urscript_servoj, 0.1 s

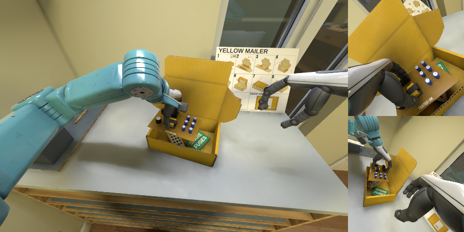R joints 94 60 -58 118 96 -68 22, 468 -161 1096, -3 25 -97, 75 65 14, 48, tips 15 15 124, 21 78 125, 4 78 125. L joints 85 35 -63 125 53 -101 68, 482 106 1007, 0 0 -100, -99 14 0, 59, tips 15 -9 125, 21 -83 126, 4 -83 125. Torso joints 254. Base. Head 14 43. Camera 170 20 1314, 71 18 -68, 25 -97 0
servoj([1.6321, 1.0478, -1.0184, 2.0649, 1.6739, -1.1903, 0.3802]) # right
rq_move(128) # right
set_thumb([0.015, 0.015, 0.124]) # right
set_index([0.021, 0.078, 0.125]) # right
set_middle([0.004, 0.078, 0.125]) # right
servoj([1.4859, 0.6124, -1.1004, 2.1777, 0.9312, -1.7582, 1.1862]) # left
rq_move(98) # left
set_thumb([0.015, -0.009, 0.125]) # left
set_index([0.021, -0.083, 0.126]) # left
set_middle([0.004, -0.083, 0.125]) # left
set_torso([0.254])
set_base([0.000, 0.000, 0.0000])
set_head([0.2514, 0.7484])

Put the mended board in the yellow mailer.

servoj([1.6307, 1.0484, -1.0185, 2.0655, 1.6739, -1.1885, 0.3800]) # right
servoj([1.4562, 0.5244, -1.1597, 2.0966, 0.8405, -1.7225, 1.1979]) # left
rq_move(138) # left
set_thumb([0.016, -0.035, 0.121]) # left
set_index([0.020, -0.064, 0.123]) # left
set_middle([0.004, -0.074, 0.124]) # left
set_base([0.000, 0.000, 0.0001])
